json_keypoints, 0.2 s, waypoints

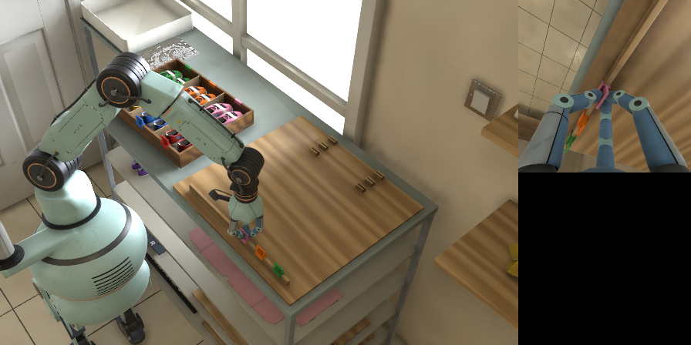R -453 -324 865, 1 0 -100, 1 -100 0, 3, tips 0 -12 145, 6 6 146, -5 6 147. Base. Camera -1265 309 2144, 54 -45 -71, -63 -77 1
{"arm": {"points": [-454.1, -324.3, 984.9, -453.3, -312.5, 865.0, -453.2, -335.3, 864.9], "thumb": [0.0, -12.5, 145.3], "index": [5.6, 5.8, 146.5], "middle": [-5.3, 5.6, 147.1]}, "base": [0.0, 0.0, 0.000]}

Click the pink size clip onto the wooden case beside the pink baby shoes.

{"arm": {"points": [-453.9, -323.3, 985.9, -453.0, -297.8, 866.0, -453.1, -348.1, 865.9], "thumb": [0.0, 12.1, 130.7], "index": [-23.8, -13.6, 118.7], "middle": [26.3, -14.8, 118.2]}, "base": [-0.1, 0.1, 0.000]}
